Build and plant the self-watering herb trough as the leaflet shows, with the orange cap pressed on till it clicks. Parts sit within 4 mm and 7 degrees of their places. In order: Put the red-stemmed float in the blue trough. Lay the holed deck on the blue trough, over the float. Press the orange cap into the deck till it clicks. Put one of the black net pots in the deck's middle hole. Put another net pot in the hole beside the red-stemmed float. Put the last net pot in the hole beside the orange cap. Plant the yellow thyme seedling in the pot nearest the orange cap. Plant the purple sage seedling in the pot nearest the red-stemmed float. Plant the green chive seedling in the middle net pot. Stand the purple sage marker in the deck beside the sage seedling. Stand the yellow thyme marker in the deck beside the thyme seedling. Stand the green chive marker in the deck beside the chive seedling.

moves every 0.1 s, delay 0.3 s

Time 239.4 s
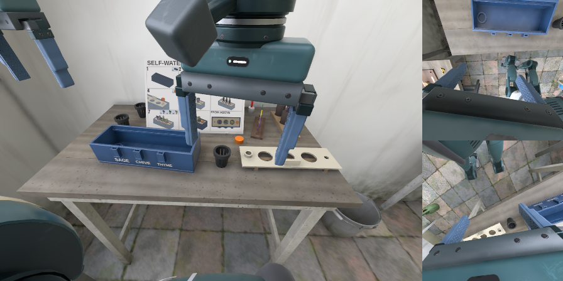C538 R507537295500600500405500532110e579494274 L422526329501600500595500469110e392487262 E519538

hold
R500498500 L500498500
R500493500e500494500 L500494500e500494500
R500487500e500486500 L500487500e500486500
R500482500e500481500 L500481500e500481500
R500477500e500479500 L500477500e501479500
R500473500e499478499 L500474500e502478500
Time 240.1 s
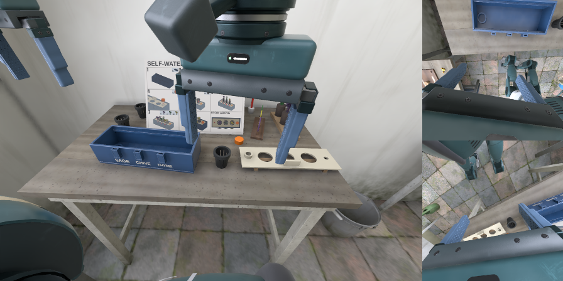C538 R508536295500600500405500532110e578494274 L422525329501600500595500469110e392487262 E519538

R500478500e499479500 L500478500e501479500
R500481500e500480500 L500481500e499480500
R500481500e500480500 L500481500e499480500
R500480500e500480500 L500479500e500480500
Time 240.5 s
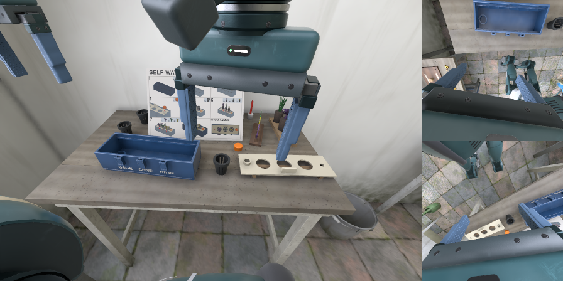C538 R508535295500600500405500532110e578494274 L422524329500600500595500469110e392486262 E519538

R500480500e500480500 L500479500e500480500
R500479500e500480500 L500480500e500480500
R500480500e500480500 L500480500e500480500
R500481500e500480500 L500481500e500480500
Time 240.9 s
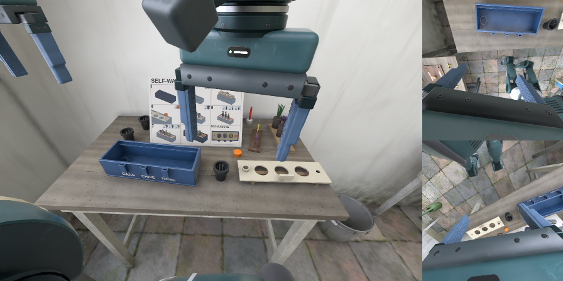C538 R508535295500600500405500532110e578494274 L422524329501600500595500469110e392487262 E519538

R500481500e500480500 L500480500e500480500
R500481500e500480500 L500481500e500480500
R500481500e500480500 L500481500e500480500
R500481500e500480500 L500481500e499480500
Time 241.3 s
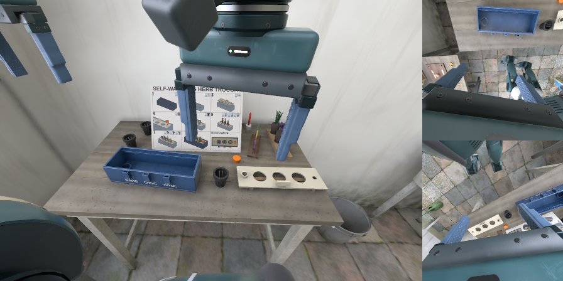C538 R508535295500600500405500532110e578494274 L422524329501600500595500469110e392487262 E519538

R500484500e501481501 L500485500e498481500
R500490500e501486501 L500490500e498486500
hold
hold
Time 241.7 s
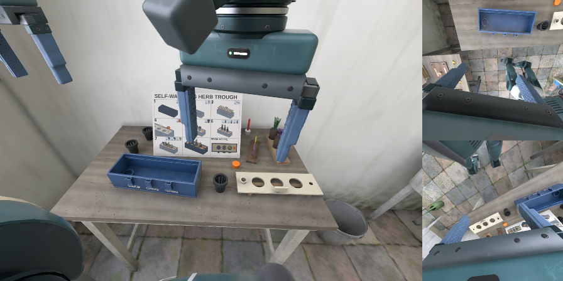C538 R508536295500600500405500532110e578494274 L422525329501600500595500469110e392487262 E519538

hold
hold
hold
hold
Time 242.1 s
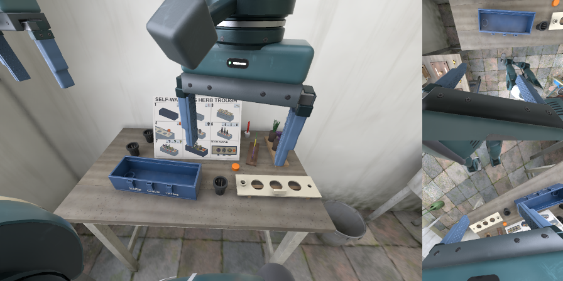C538 R508537295500600500405500532110e579494274 L422526329501600500595500469110e392487262 E519538

B500499505
B501496512
B502494520
B503491528
B504489536
B505487543
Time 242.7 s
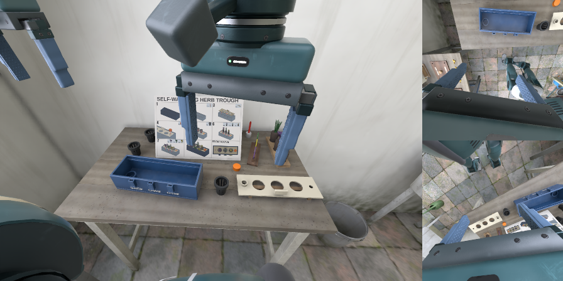C538 R508537295500600500405500532110e579494275 L422526329501600500595499469110e392487261 E519538

B505486550
B506484557
B507482562
B508480567
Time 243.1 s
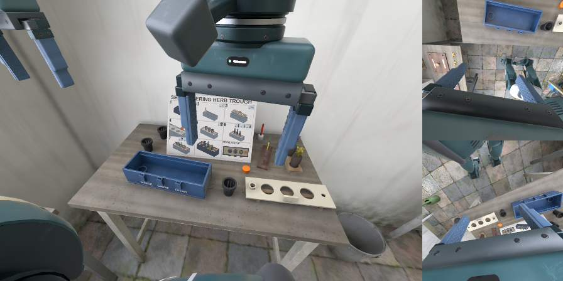C538 R508537295500600500405500532110e578494276 L422526329501600500595500469110e392487259 E519538

B508479572
B508478575
B509477578
B510476580
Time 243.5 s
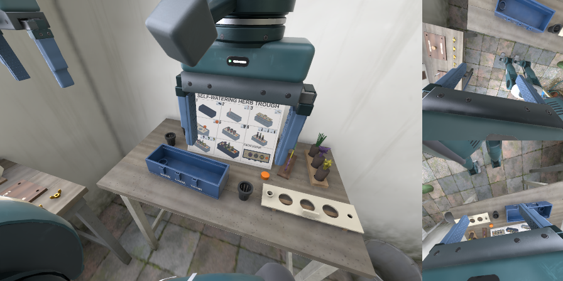C538 R508537295500600500405500532110e578494276 L422526329501600500595499469110e392487258 E519538

B510476582
B509476583
B509476583
B509476582
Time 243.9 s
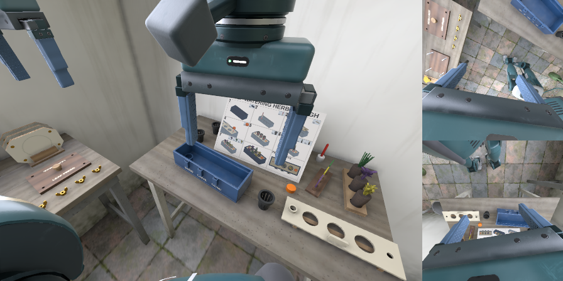C538 R508537295500600500405500532110e578494277 L422526329501600500595499469110e392487258 E519538

B509477579
B509478576
B509478574
B508479570
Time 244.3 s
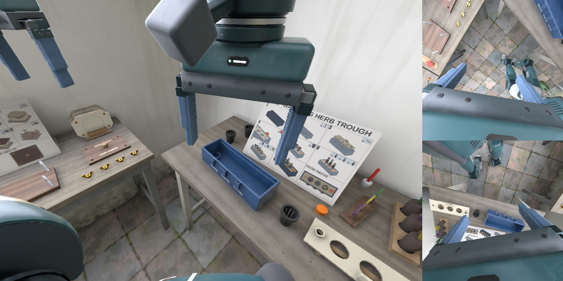C538 R508537295500600500405500532110e578494277 L422526329501600500595499469110e392487258 E519538

B507481565
B507483559
B506485553
B505486547
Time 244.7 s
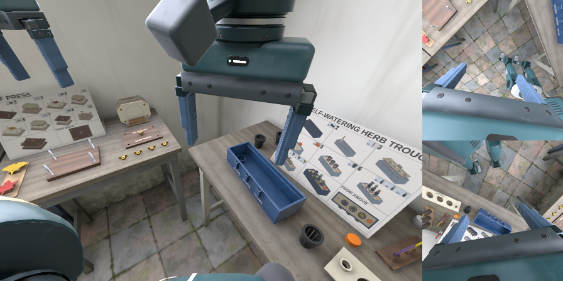C538 R508537295500600500405500532110e578494276 L422526329501600500595499469110e392487259 E519538

B504488540
B503490533
B502493525
B502495517
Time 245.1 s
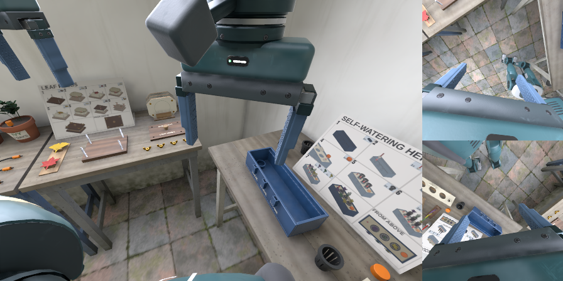C538 R508537295500600500405500532110e578494275 L422526329501600500595499469110e392487260 E519538

B501497509
hold
hold
hold
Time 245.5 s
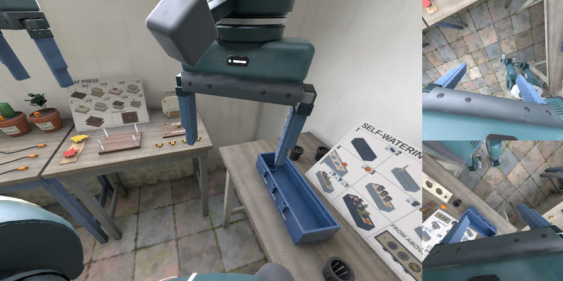C538 R508537295500600500405500532110e579494274 L422526329501600500595499469110e392487261 E519538

hold
hold
hold
E492500
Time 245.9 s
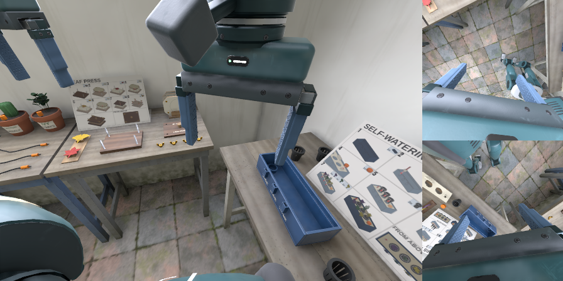C538 R508537295500600500405500532110e578494274 L422526329501600500595500469110e392487262 E519538

E471500
E439500
E406500
E379500
E366500
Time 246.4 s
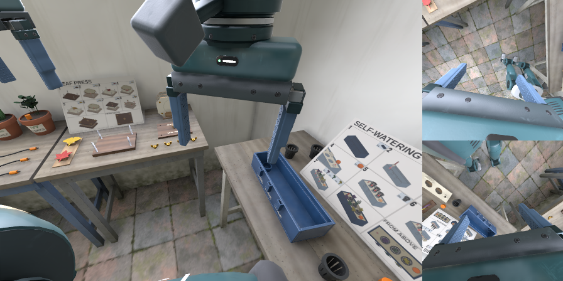C538 R501537295500600500402500522110e573494282 L412526320501600500598500479110e389487250 E513538

E368500
E384500
E413500
E448500
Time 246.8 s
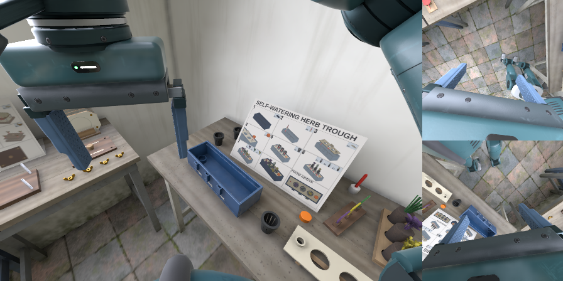C538 R467537286500600500405500469110e536494312 L378526262500600500595500532110e394487190 E482538

hold
hold
hold
hold
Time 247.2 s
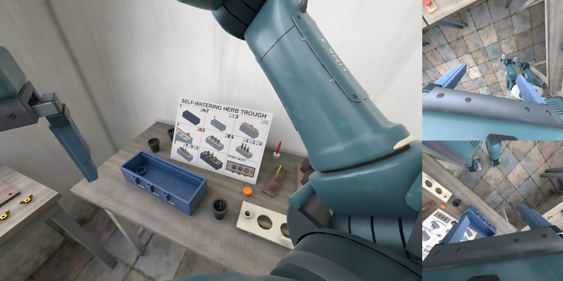C538 R451537274500600500419500442110e510494319 L374526225500600501581500559110e411487161 E465538

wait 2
R509502509
R519505520
R528508530500502500500
R534509536500503500500
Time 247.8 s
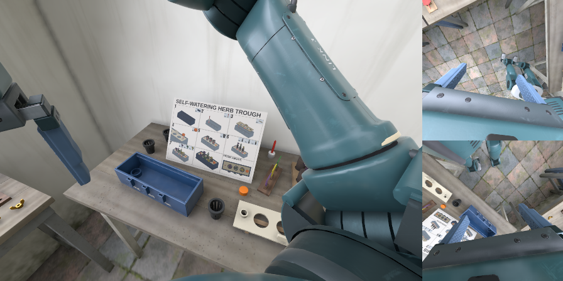C538 R451537274500600500419500441110e510495321 L374526223500600501580500560110e411487160 E464538

R536510538500504500500e546512524
R536509538500506500500e548512519
R537510538500508499500e548516516
R537510539500509499494e548518513
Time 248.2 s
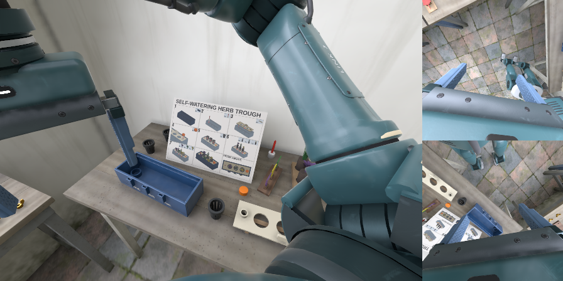C538 R464540287499600500417499444110e527500331 L374526223500600501580499560110e411487160 E464538

R536510539501509500500e548519509
R536510538501510500488e548520505
R537511538500510499500e547521501
R536510538500510499492e545521498
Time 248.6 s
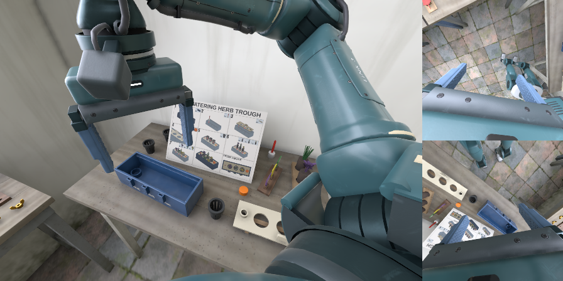C538 R480545304499600500411499454104e548508337 L374526223500600501580499560110e411487160 E464538

R536510538500511499500e543521495
R536511539501511500492e542521491
R536511539501510500500
R535511538500510499492
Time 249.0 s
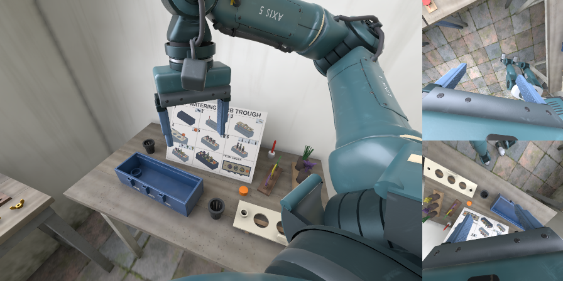C538 R496550321500600500405499468089e569517337 L374526223500600501580499560110e411487160 E464538

R535511538500510500500
R536512538501510500492
R536512538501510500500
R536512539500511499492
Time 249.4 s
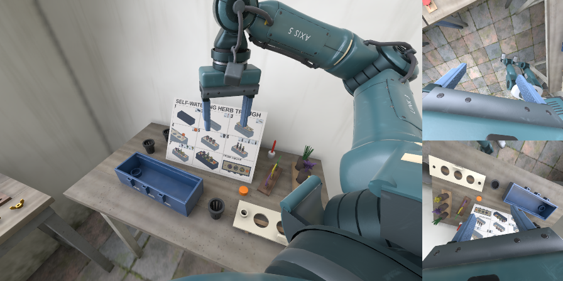C538 R512554338500600499401500484072e584526332 L374525223500600501580499560110e411487160 E464538

R535513539500511499500
R535514538501510500493
R535514538501510500500
R535514538501510500492
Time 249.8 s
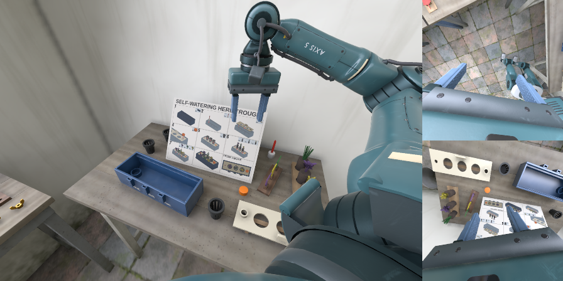C538 R528560355500600499400500500056e593533327 L374525223500600501580499560110e411487160 E464538

R534515538501510500500
R534517538500511500496
R533519537500510500500
R533520537501510500500e497498501
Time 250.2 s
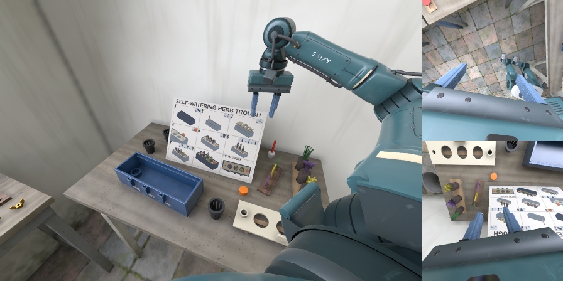C538 R544566371500600500401500515041e597536323 L374525223500600501580499560110e411487160 E464538

R532522536501510500500
R530525535501510500500
R528531533501508499500
R525536530501507500500
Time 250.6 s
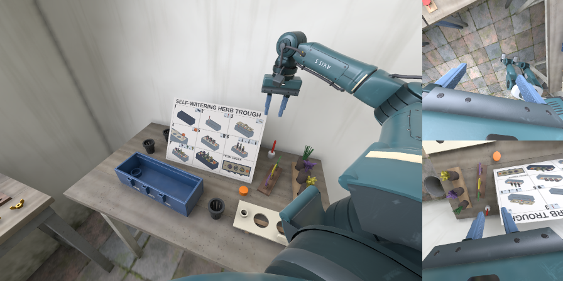C538 R559575387499600499405500530037e596536324 L374526223500600501580500560110e411487160 E464538

R519543524501506500500
R513547518501504500500
R507549511
R502546505500501500500
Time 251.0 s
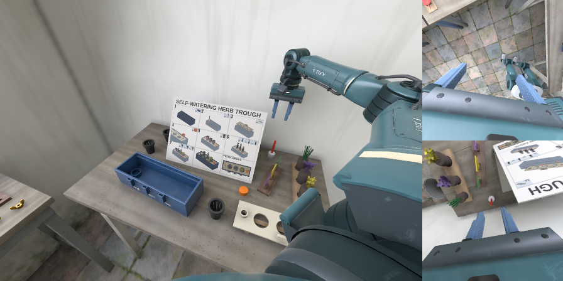C538 R572590400500600499409500542037e591538328 L374526223500600501580500560110e411487160 E464538

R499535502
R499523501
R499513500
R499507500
